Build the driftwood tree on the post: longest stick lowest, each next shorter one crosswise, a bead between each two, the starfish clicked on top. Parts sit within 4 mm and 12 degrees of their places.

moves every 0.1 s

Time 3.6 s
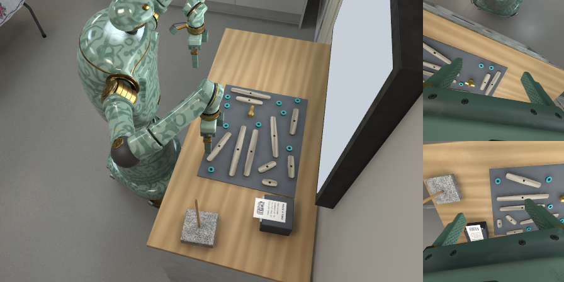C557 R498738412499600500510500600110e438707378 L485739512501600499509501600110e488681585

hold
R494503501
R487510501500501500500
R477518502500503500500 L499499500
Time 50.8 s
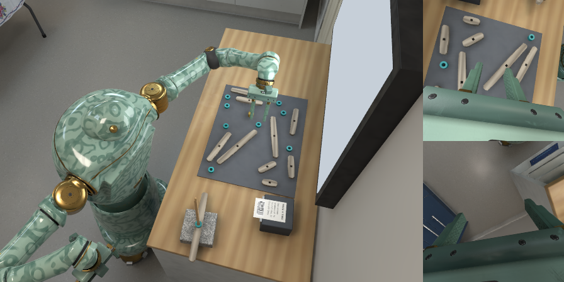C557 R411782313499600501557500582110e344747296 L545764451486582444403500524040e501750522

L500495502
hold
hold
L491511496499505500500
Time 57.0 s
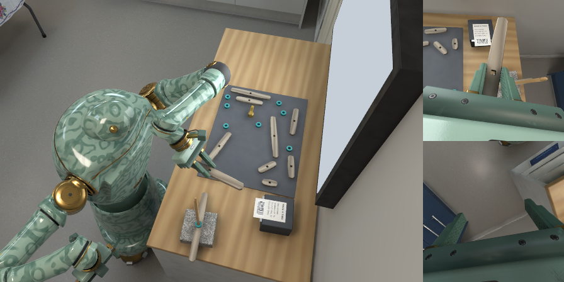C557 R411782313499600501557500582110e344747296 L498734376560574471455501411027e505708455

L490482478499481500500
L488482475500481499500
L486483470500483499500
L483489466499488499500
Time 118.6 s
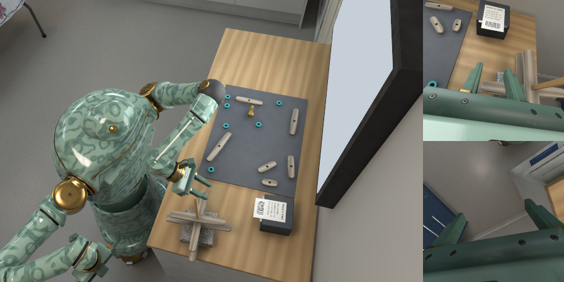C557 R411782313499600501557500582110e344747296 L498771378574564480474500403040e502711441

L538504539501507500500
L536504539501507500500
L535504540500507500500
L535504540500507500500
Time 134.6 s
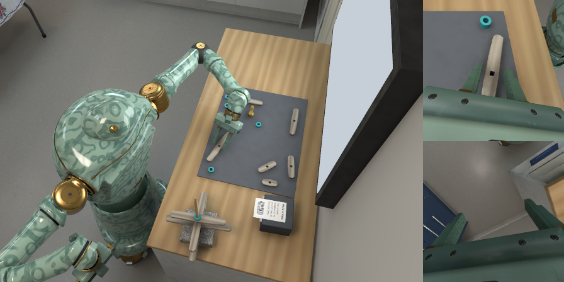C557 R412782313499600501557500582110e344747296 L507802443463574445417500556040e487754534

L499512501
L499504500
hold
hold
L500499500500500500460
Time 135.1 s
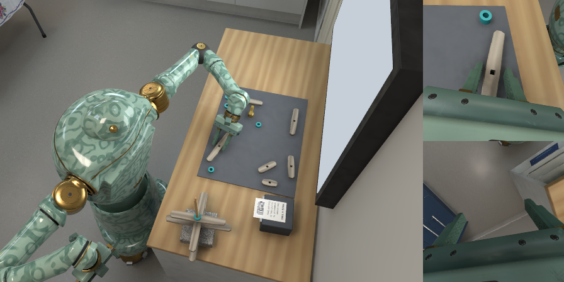C557 R411782313499600501557500582110e344747296 L507804443463574445417500556040e487754534

hold
hold
hold
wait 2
L500485499
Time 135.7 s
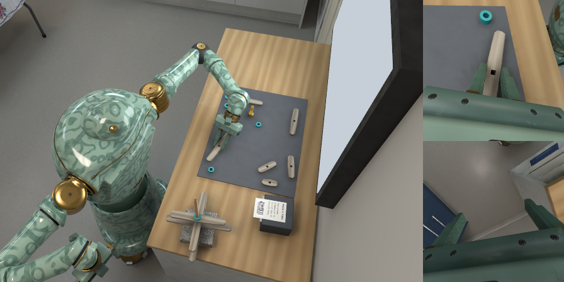C557 R411782313499600501557500582110e344747296 L507804443463574445417500556027e487754533

L499469497
L498457493500498500500
L497451487500497500500
L496449479500496500500
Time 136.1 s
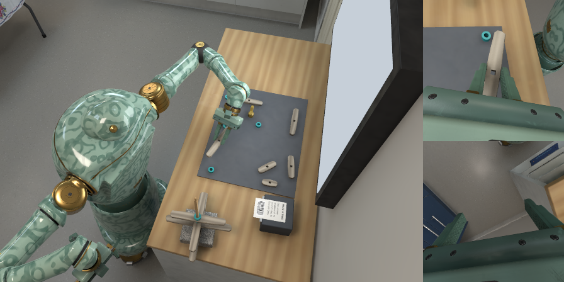C557 R411782313499600501557500582110e344747296 L506787440465575444416500554027e488752533

L494452472500494500500e517484486
Re499497502 L492456465499493501500e520479482
L491459460499493500500
L492462458499493500500
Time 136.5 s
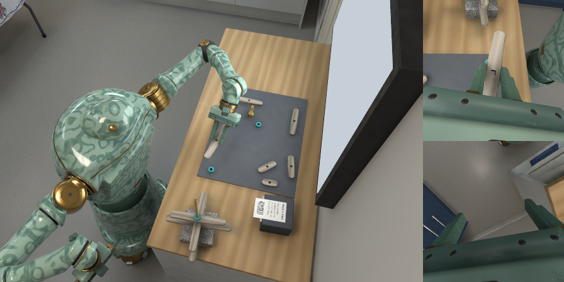C557 R411782313499600501557500582110e344746296 L503768426470575441411500546027e497744525

L491462458499493500500
L491462458499493500500
L491462458499493500500e515467466
L492462458499493500500e512467464
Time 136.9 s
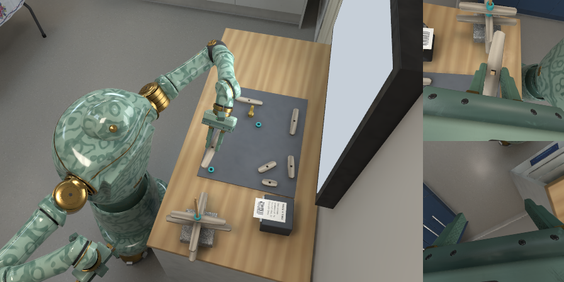C557 R411782313499600501557500582110e344746297 L499752408476575438407500536027e505732511

L491462458499493500500e509468463
L491462458499493500500
L491462458499493500500
L491466456499494499500
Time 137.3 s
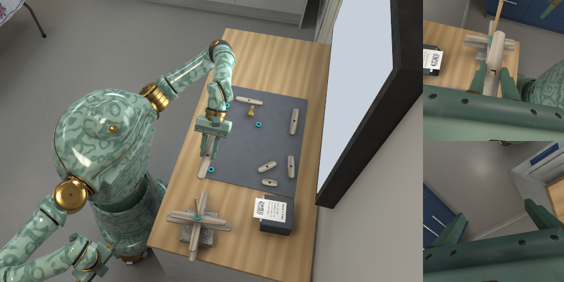C557 R411782313499600501557500582110e344746296 L495736390482575436404499527027e508718494

L490471454499494499500
L489480450499493500500
L489488448499494500500e492478452
L489497449499496500500
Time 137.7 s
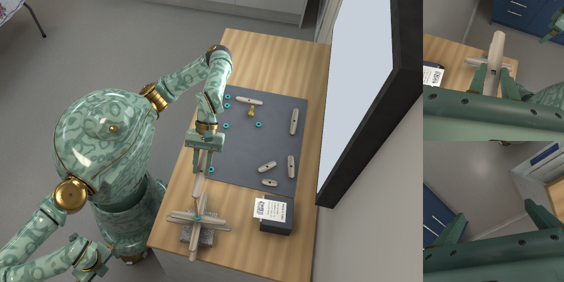C557 R411782313499600501557500582110e344746296 L490727369487575435402499518027e506707474

L490503455499498499500
L493509467
L496512480
L499508492
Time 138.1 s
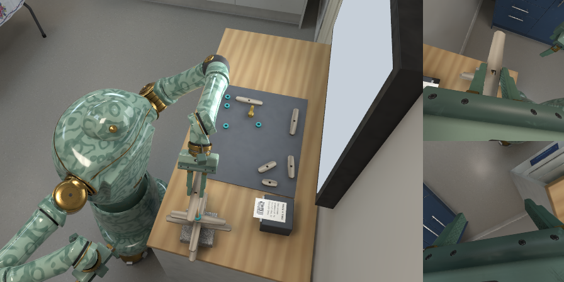C557 R411782313499600501557500582110e344746297 L486730354489574434401500517027e504705460

L500503499500500500500
L500500501
hold
L499500500
L499502500
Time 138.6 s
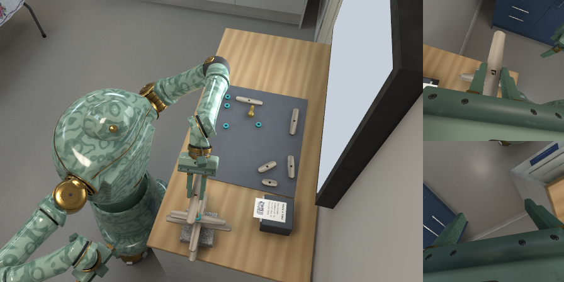C557 R411782313499600501557500582110e344746297 L486731353489574434401500517027e504706459

L498505500
L498509500
L499511500
L500508500
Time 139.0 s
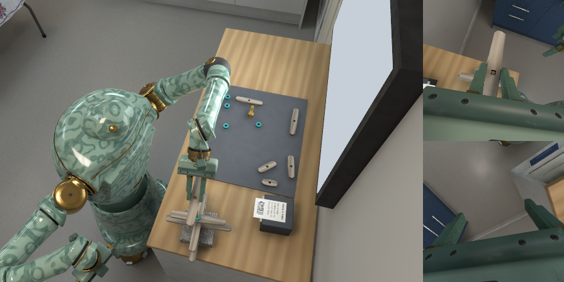C557 R411782313499600501557500582110e344746297 L486735353489574434401500517027e505707459

hold
hold
L499500501
L499501501
L500502500
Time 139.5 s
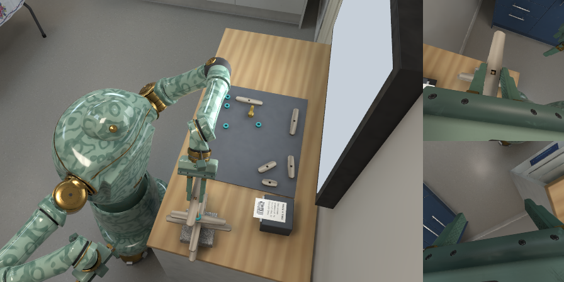C557 R411782313499600501557500582110e344746297 L486735353489574434401500516027e505707460

hold
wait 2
L500500501
L500499501
hold
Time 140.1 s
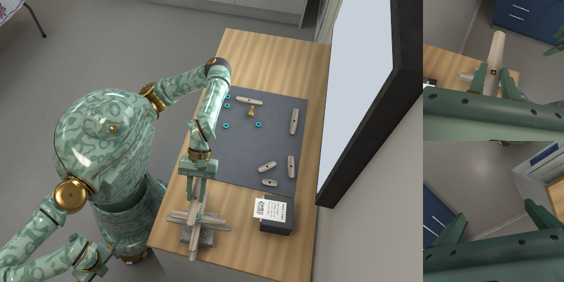C557 R411782313499600501557500582110e344746297 L486735353489575434401500517027e505707460

hold
hold
L500501500
hold
L499502501
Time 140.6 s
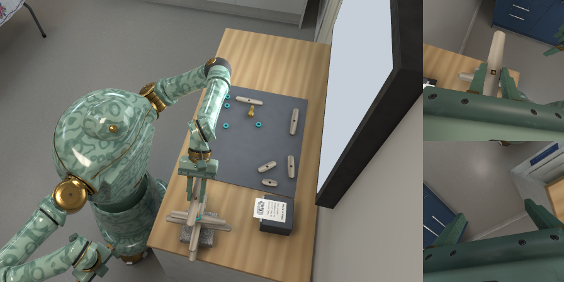C557 R411782313499600501557500582110e344746297 L486736353489575434401500517027e505707459

hold
hold
hold
L500516500
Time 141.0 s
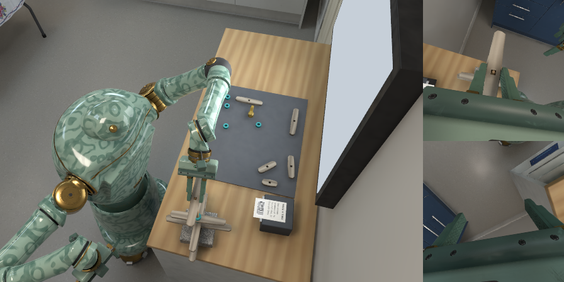C557 R411782313499600501557500582110e344746297 L486737353489574434401500516027e505708460

L500535500
L500548501e509514500
L499552500
L499550501
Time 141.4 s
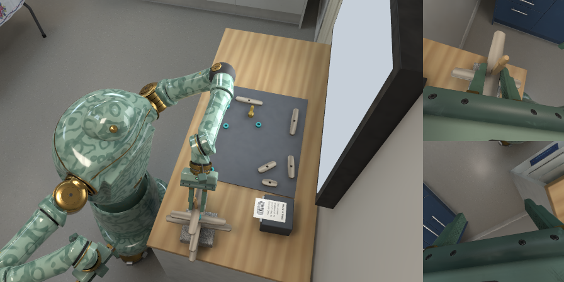C557 R411782313499600501557500582110e344746297 L486757353489574434401500516027e509713460

L499544501
L499533501
L499522501
L499511501
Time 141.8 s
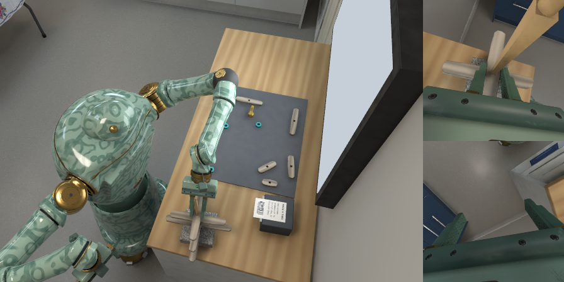C557 R411782313499600501557500582110e344746297 L486770353489574434401500516027e512719458

hold
hold
L499499500500500500500
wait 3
L499499500500500500514
hold
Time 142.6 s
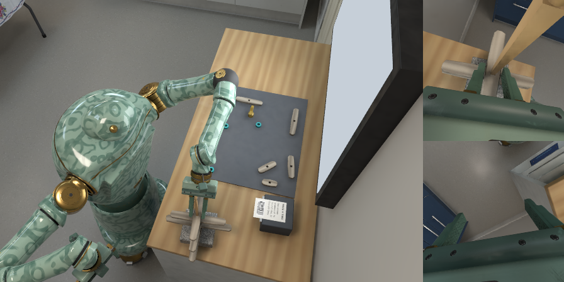C557 R411782313499600501557500582110e344746297 L486770353489574434401500516041e512719458

hold
hold
L500500501
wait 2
L502491512
L505484525
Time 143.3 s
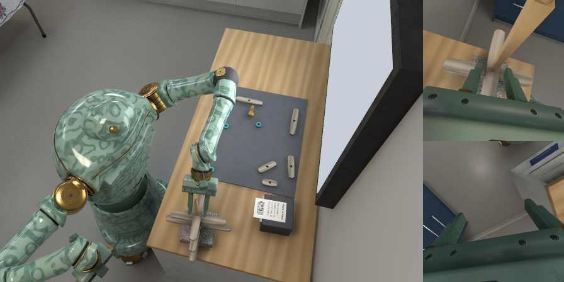C557 R411782312499600501557500582110e344746297 L487768356489574434401500516041e512719460

L513482537500498500500
L522486542500494500500
L527493539500488501500
L528500533500484501500
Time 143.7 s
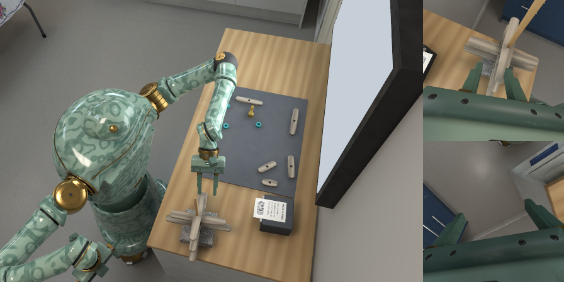C557 R411782313499600501557500582110e344746297 L496764372497574432400500504041e512718479

L527504527500481500500e493496530
L525504524499480499500e491493524
L523504523499480499500
L523505523500480500500
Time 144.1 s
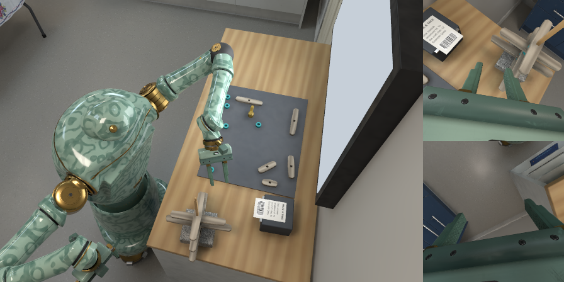C557 R411782313499600501557500582110e344746297 L507766383517572433403500475041e509717490

L523505524500481500500
L522505524499481499500
L521505524499480499500e499508514
L521505524500480499500e499507510
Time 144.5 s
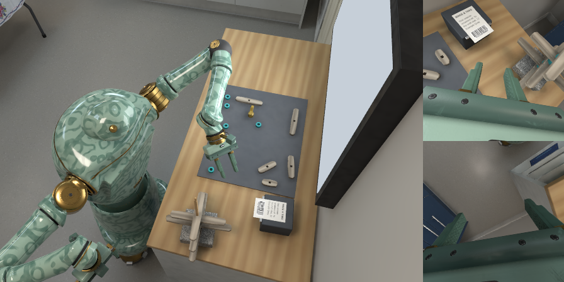C557 R411782313499600501557500582110e344746297 L517768393536571440414499449041e508719496

L521505525500480499500
L521504526500481499500e499508510
L520504526500481499500e501510509
L520505526500480499500
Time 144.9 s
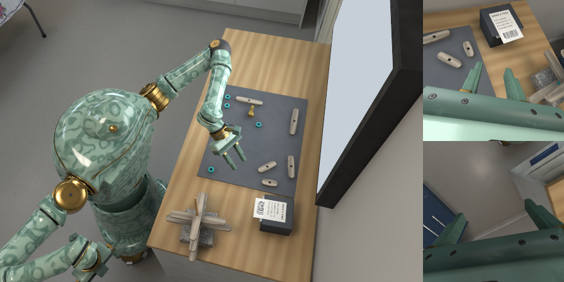C557 R411782313499600501557500582110e344746297 L526770404552571452432500426041e507723501

L519506526500480499500
L518505527500481499500
L517505528500480498500
L517505528500480498500
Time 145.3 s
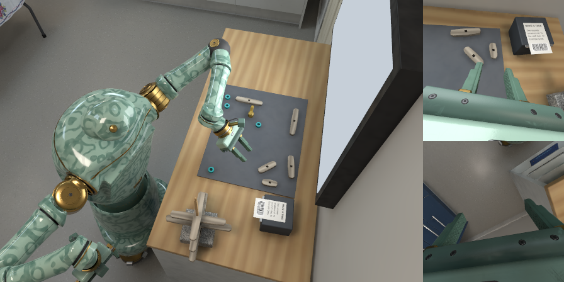C557 R411782313499600501557500582110e344746297 L534772415565569468456500410041e506724504

L517505528500480499500
L516505529500481499500
L515505529501481499500
L514505529501480498500
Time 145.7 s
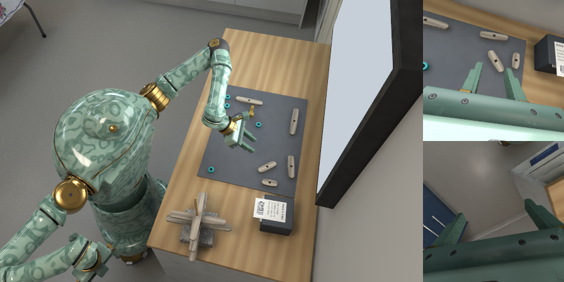C557 R411782313499600501557500582110e344746297 L540775426571569485480500402041e506725505

L513505529501480498500
L512505530500480499500
L511505531500481499500
L510506531501480499500
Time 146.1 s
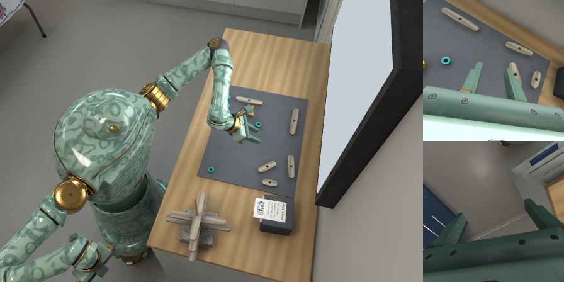C557 R411782313499600501557500582110e344746297 L546777440573567509512499401041e506725506

L509506531501480499500
L508506531501480498500
L507505532501481498500
L506505532501481499500
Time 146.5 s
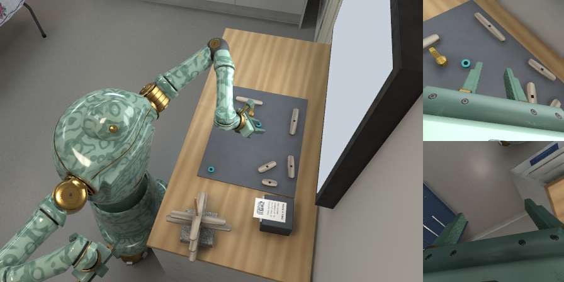C557 R411782313499600501557500582110e344746297 L550780454569566530540500409041e506726507

L506506532501480499500
L505508532501481499500
L504513533501482499500
L504519533501484499500
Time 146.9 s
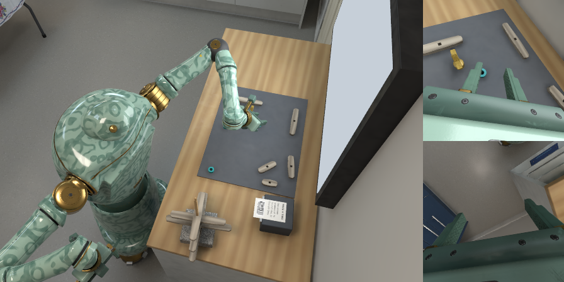C557 R411782313499600501557500582110e344746297 L552785468559565549564500423041e505728508

L503523524501489499500
L501523514501494500500
L500514506
hold
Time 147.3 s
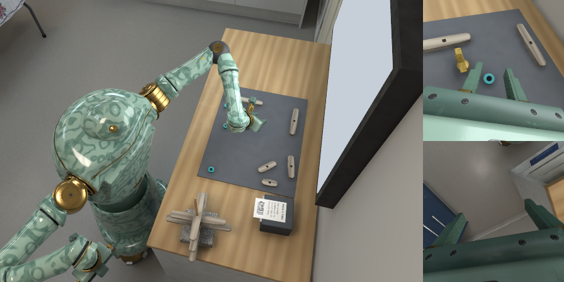C557 R411782313499600501557500582110e344746297 L553793473555564554570500429041e506731509

hold
hold
L499512501500500500496
L499525502
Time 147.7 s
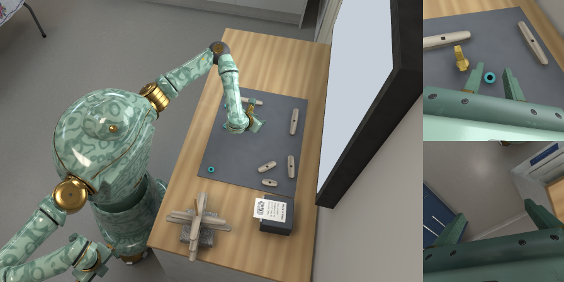C557 R411782313499600501557500582110e344746297 L553796473555564554570500429037e507732509

L500527502
L500521501
L499511500
hold
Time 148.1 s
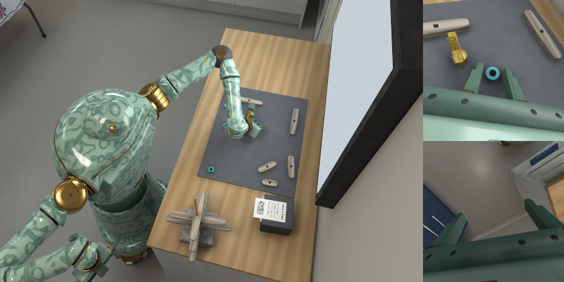C557 R411782313499600501557500582110e344746297 L553804474555564554570500429037e509734506

hold
hold
L500499500499500500463
hold
L500500500500500500500
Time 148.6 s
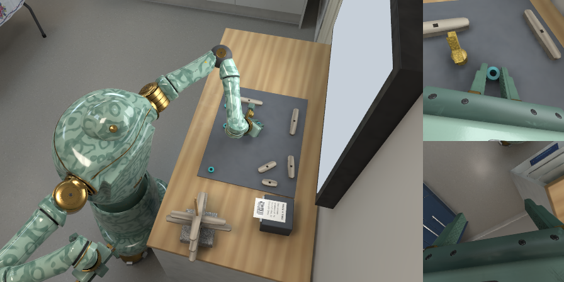C557 R411782313499600501557500582110e344746297 L553804473555565553570500429024e509734506

hold
hold
hold
L498485498e497489498
L496470493
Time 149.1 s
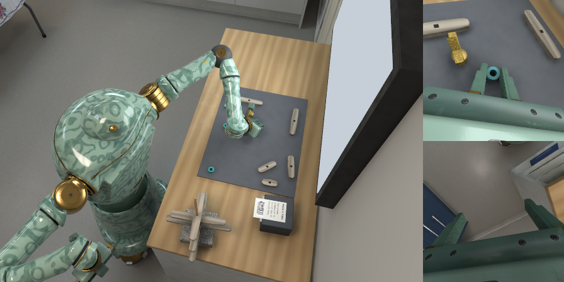C557 R412782313499600501557500582110e344746297 L553802473555564554570500428024e508733506

L490460483500503500500
L485459473500507500500
L481462464500512500500
L478467459500515500500
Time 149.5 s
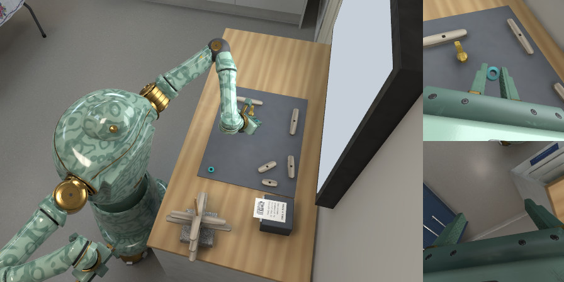C557 R411782313499600501557500582110e344746296 L547785462560564547562500422024e506722503

L477470456500518500500
L476471455500519500500
L475472454500519500500
L475472453500519501500
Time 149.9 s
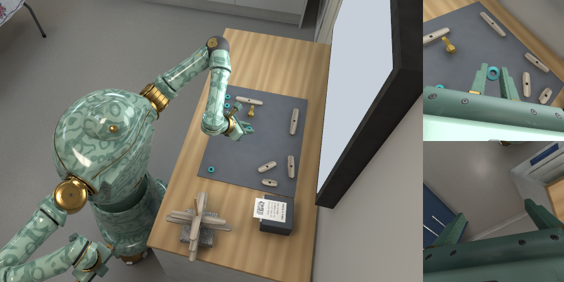C557 R411782313499600501557500582110e344746296 L537773443571564530539500408024e505714495

L475472453499519501500
L475472453499519500500
L475472453499520500500
L475471452500520501500
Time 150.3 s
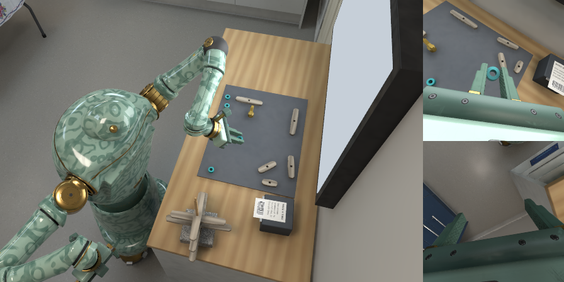C557 R411782313499600501557500582110e344746296 L526761424576564509512500401024e503707486

L475471452500520501500
L475471452499520500500
L475471452499520500500e493488480
L475471452499520500500e494490479
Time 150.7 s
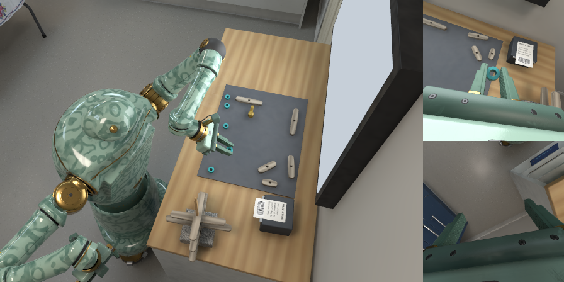C557 R411782313499600501557500582110e344746296 L515749404576564488484501401024e500701477

L474471451499520500500e499497476
L474471451499520500500e502501475
L475471452499520501500e499500474
L474471452499520500500e496497475
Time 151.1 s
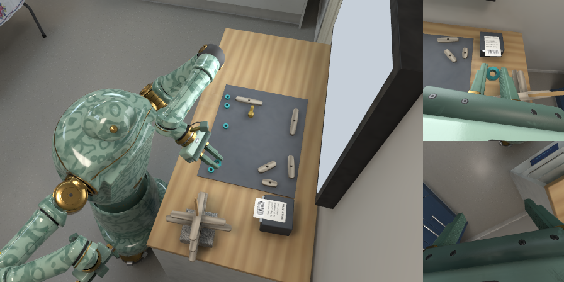C557 R412782313499600501557500582110e344746296 L504736384569565467456501410024e499699466

L473474451499518500500e493496472
L473478450499516500500
L475487452499511500500
L477496457499506500500
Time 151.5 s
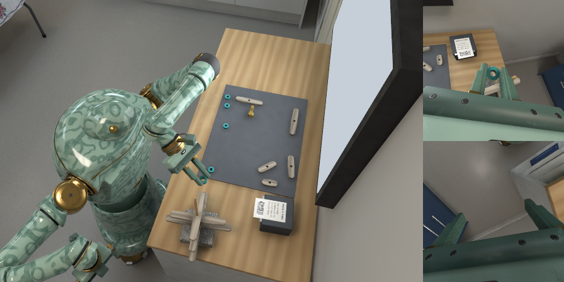C557 R411782313499600501557500582110e344746296 L492728363560565453438501422024e495698452

L483506469
L490511482
L496509492
hold
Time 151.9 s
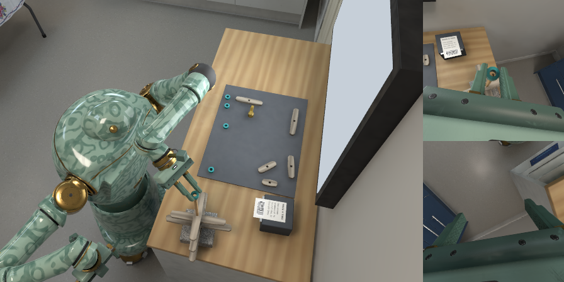C557 R411782313499600501557500582110e344746296 L487731354559564451436500423024e492699443

hold
hold
L501502500
L501504498
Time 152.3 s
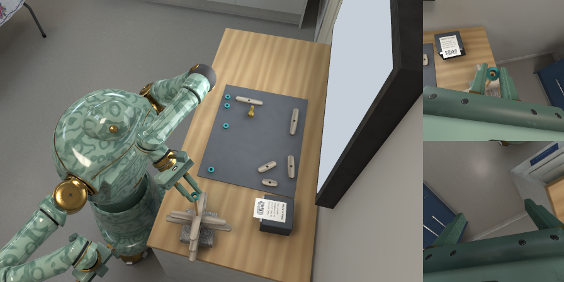C557 R411782313499600501557500582110e344746297 L487732354559564451436500423024e492699443

L500508498
L500511500
L500508501
L500503501
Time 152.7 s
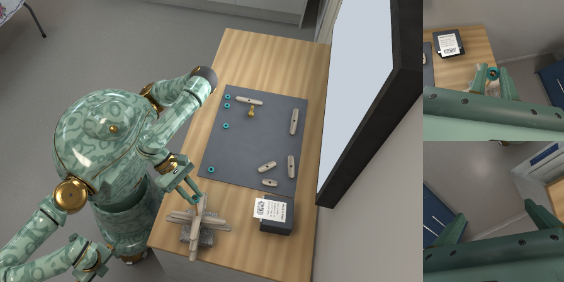C557 R411782313499600501557500582110e344746297 L488735353559564451436500423024e493700442

L499501500
hold
L500501500
L500502501
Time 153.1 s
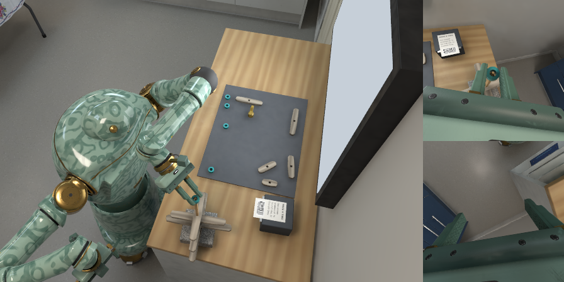C557 R411782313499600501557500582110e344746297 L488736353559564451436500423023e493700442

hold
hold
hold
L499515500
L499531500
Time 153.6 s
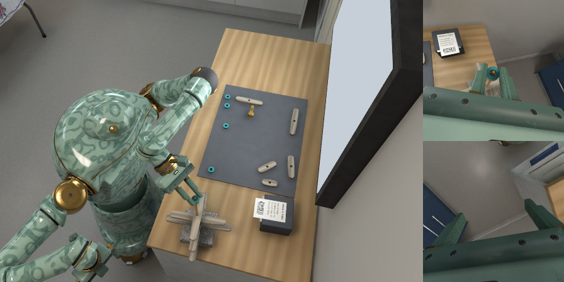C557 R411782313499600501557500582110e344746297 L488739353559564452437500423023e494701441

L500543500
L499548501
L499546501
L499539501
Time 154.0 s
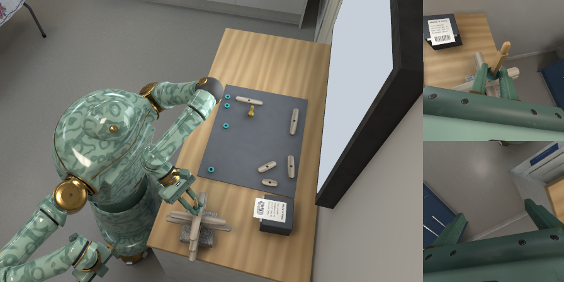C557 R411782313499600501557500582110e344746297 L488758353559564451437500423023e498709437

L499529501
L499520501
L499510500
L499503500500501500500
